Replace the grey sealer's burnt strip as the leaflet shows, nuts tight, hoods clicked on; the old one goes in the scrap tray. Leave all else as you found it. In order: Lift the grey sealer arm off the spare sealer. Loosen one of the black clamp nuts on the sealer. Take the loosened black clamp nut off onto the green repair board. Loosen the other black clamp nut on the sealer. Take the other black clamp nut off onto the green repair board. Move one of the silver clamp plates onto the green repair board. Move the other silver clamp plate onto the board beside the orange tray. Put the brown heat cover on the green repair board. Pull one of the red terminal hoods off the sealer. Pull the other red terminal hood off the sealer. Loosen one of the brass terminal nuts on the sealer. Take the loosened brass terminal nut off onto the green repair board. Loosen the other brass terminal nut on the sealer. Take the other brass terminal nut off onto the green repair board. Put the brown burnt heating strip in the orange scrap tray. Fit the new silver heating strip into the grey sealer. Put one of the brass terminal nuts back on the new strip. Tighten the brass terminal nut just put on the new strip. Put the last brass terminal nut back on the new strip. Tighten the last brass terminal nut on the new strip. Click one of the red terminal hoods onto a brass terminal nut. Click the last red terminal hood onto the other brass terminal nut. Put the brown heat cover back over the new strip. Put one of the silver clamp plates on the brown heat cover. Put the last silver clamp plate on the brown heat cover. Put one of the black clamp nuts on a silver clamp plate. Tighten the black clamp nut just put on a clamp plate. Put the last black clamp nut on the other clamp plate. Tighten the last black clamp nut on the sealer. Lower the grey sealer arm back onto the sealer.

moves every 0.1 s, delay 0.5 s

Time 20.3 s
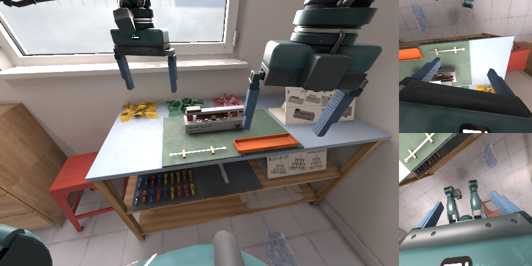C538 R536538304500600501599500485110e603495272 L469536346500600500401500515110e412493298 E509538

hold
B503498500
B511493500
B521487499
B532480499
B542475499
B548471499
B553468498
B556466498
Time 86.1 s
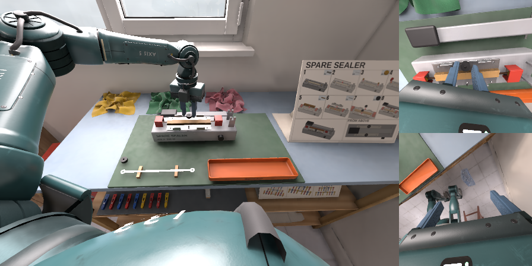C545 R605536280500600501595500469110e630515218 L491588366500600501592501461030e427519328 E518545

L501500500501557501500
L500501500500556501500
L500500500500557501500
L500500500500556500500e499501500
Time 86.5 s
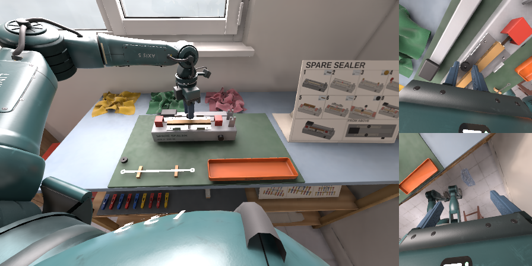C545 R605536280500600501595500469110e630515218 L491588366500600500524500403030e426521329 E518545

L500500500500557500500
L500500500500557501500
L500500500500557501500
L500500500500556500500
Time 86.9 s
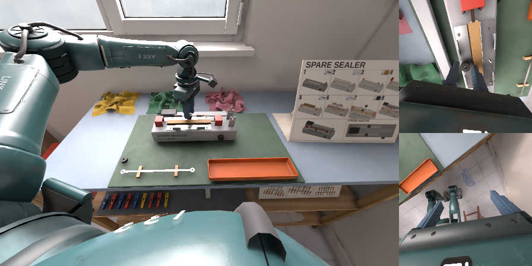C545 R605536280500600501595500469110e630515218 L491588366500600500453500412030e425523329 E518545

L500500500500544500500
L500500500500522500500
hold
hold
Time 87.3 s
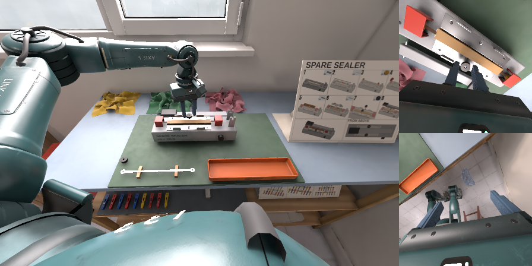C545 R605536280500600501595500469110e630515218 L491588366500600500403500475030e425524329 E518545

L500500500500500500470
hold
hold
hold
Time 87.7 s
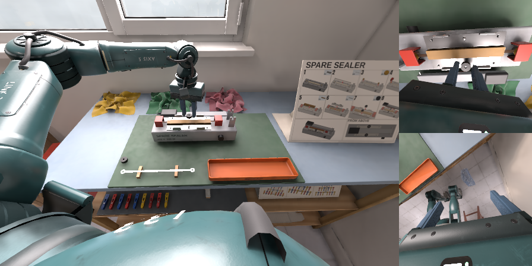C545 R605536280500600501595500469110e630515218 L491588366501600500403501526030e424526330 E518545

L500500500500487500500
L500500500500465500500e502495500
L500500500500450500500
L500500500500444500500
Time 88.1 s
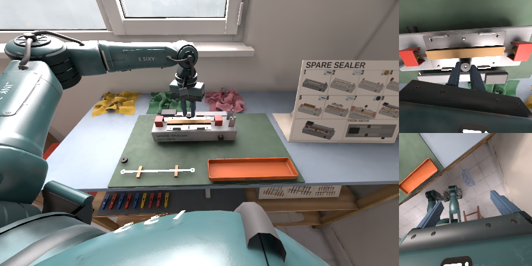C545 R605536280500600501595500469110e630515218 L491588366501600500403501526022e424526330 E518545

L500500500500443499500
L500500500500443499500e501494499
L500500500500444499500
L500500500500443499500
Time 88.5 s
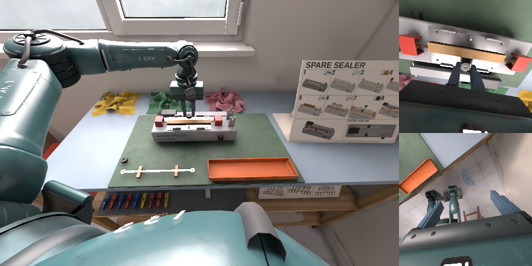C545 R605536280500600501595500469110e630515218 L491588366500600500400500494022e425526329 E518545

L500500500500443499500
L500500500500444500500e502493499
L500500500500444500500
L500500500500443500500
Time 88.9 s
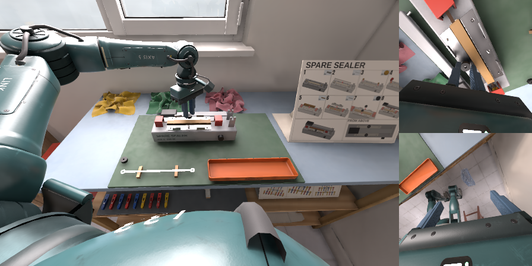C545 R605536280500600501595500469110e630515218 L491588366500600500437500422022e425524329 E518545

L500500500500443499500
L500500500500444500500e503493499
L500500500500443500500
L500500500500443500500
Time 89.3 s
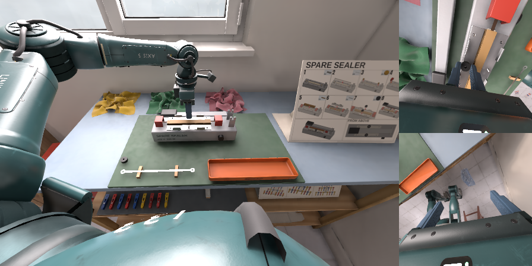C545 R605536280500600501595500469110e630515218 L491588366500600500514500401022e426522329 E518545

L500500500500446499500
L500500500500450499500
L500499500500452500500e503492498
L500499500500454500500
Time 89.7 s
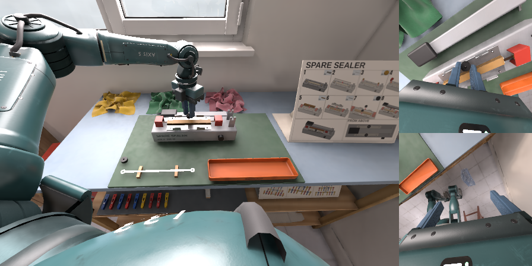C545 R605536280500600501595500469110e630515218 L491588366500600500583500444022e426519329 E518545

L501499500500454500500
L500499500500455499500
L500499500500455499500
L500499500500455500500e504491498
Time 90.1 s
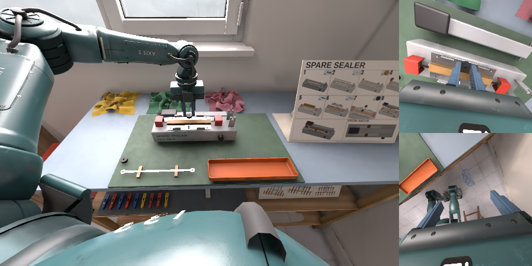C545 R605536280500600501595500469110e630515218 L491588366500600500598500518022e427517328 E518545

L501499500500454500500
L500499500500454500500
L500500500500464499500
L500499500500482500500
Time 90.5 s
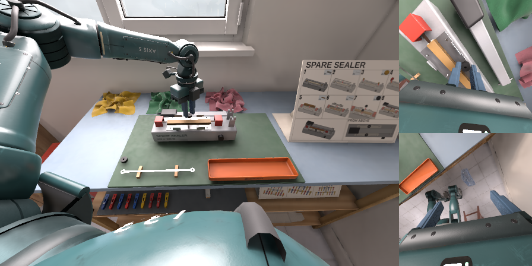C545 R605536280500600501595500469110e630515218 L491587366500600500566500575022e428514327 E518545

hold
hold
hold
hold
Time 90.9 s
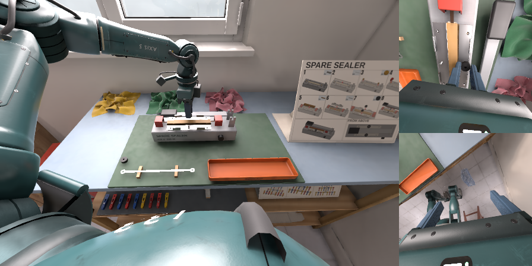C545 R605536280500600501595500469110e630515218 L491587366500600500506500600022e430511327 E518545

L500498500
L499495499500501500500
L494491497500507500500
L487488494500515500500
L475487488500529500500
L463488482500543500500
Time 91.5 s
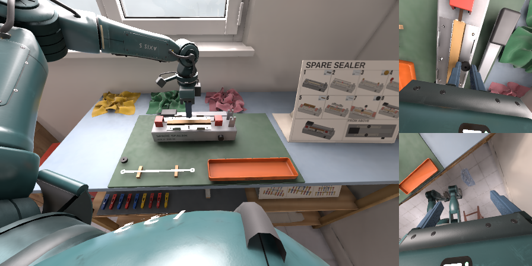C545 R605536280500600501595500469110e630515218 L491587366499600500498500600022e430511327 E518545

L455491478499551500500
L452494476499554501500e451509476
L451498476500557501500e452512472
L451501476500557501500e453520470
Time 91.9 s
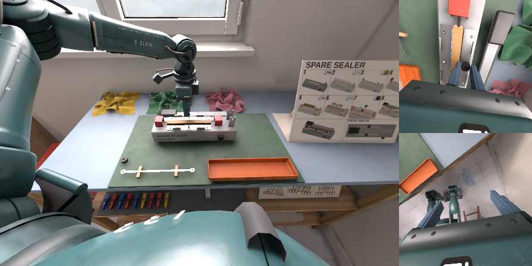C545 R605536280500600501595500469110e630515218 L488584365500600500508500600022e427510325 E518545

L452505476500557501500e455531469
L454510477500557501500
L458521480499557501500
L464531483499555501500
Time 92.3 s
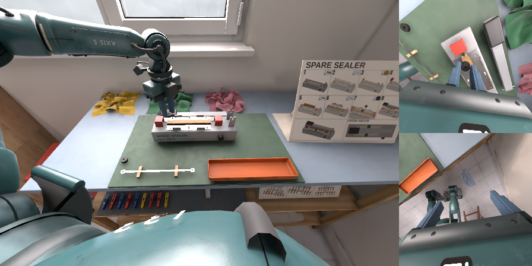C545 R605536280500600501595500469110e630515218 L470580356500600500571500571022e407512317 E518545

L469539485500552501500
L475540488500543500500
L484535492500529500500
L492528496500516500500
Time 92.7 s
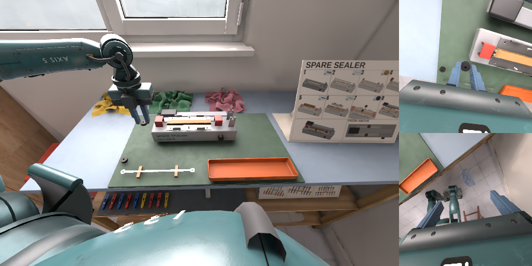C545 R605536280500600501595500469110e630515218 L450581346500600501600500495022e387524303 E518545

L497517499500507500500
L499509500
L500503500
hold
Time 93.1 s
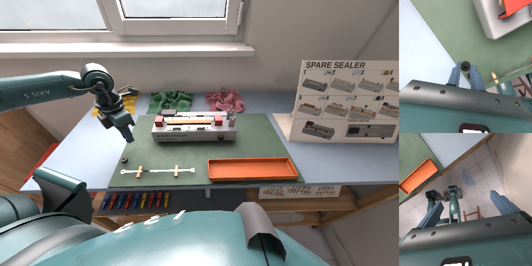C545 R605536280500600501595500469110e630515218 L436596340500600500571500429022e378535292 E518545

hold
L500500500
hold
hold
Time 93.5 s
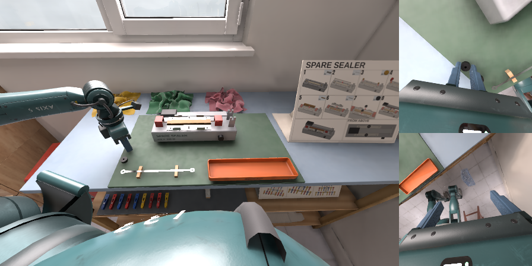C545 R605536280500600501595500469110e630515218 L434604339500600500559500419022e377537290 E518545

hold
L500500500500500500510
L500500500500500500508
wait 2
L501499500
L502495500500501500500
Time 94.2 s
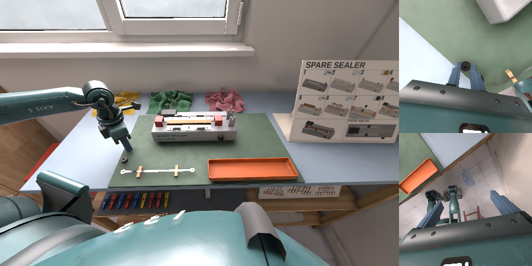C545 R605536280500600501595500469110e630515218 L434604339500600500559500419022e377537290 E518545

L507488501501502500484
L515476503501505501500
L524467504500508501500
L532463505500511500500
L538467506500512500500
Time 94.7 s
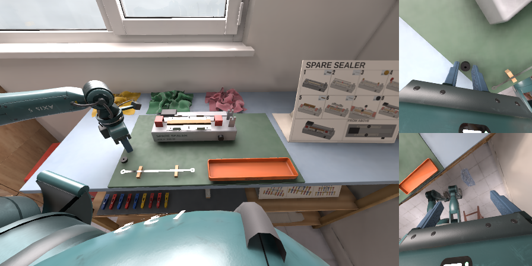C545 R605536280500600501595500469110e630515218 L434604339500600500559500419030e377537290 E518545

L544476508500513500500
L550485508499513500500
L553494508499513500500
L556498509500513500500
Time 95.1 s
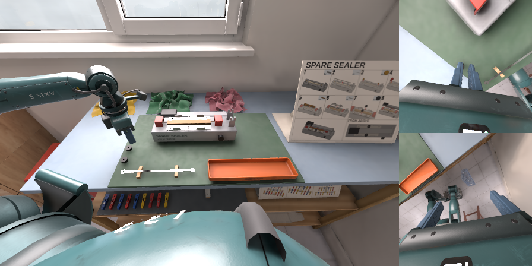C545 R605536280500600501595500469110e630515218 L444591340500600501549501413014e382532297 E518545

L556500510501513499500e547485531
L556500509500513499500
L555500509500513500500
L552501509500512500500
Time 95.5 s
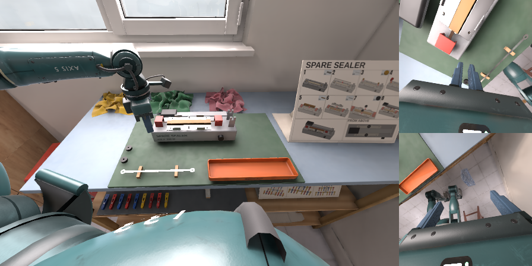C545 R605536280500600501595500469110e630515218 L461584343500600500535500406014e391524308 E518545

L542502508501509499500
L530503505501507499500
L516503503
L507503502
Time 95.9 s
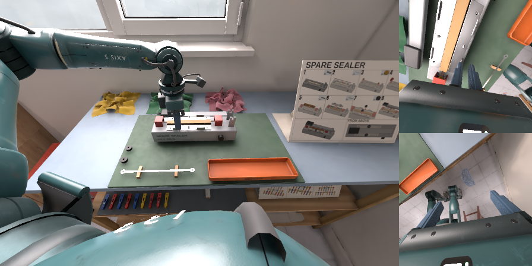C545 R605536280500600501595500469110e630515218 L485584347500600500516500401014e411518322 E518545

hold
hold
hold
hold
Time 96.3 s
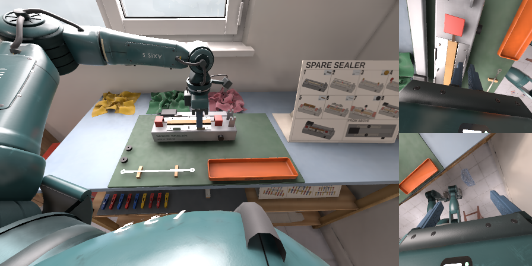C545 R605536280500600501595500469110e630515218 L502585349500600500503500400014e429518329 E518545

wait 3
L500503500
L499507500
L499510500
L499511500500501500500
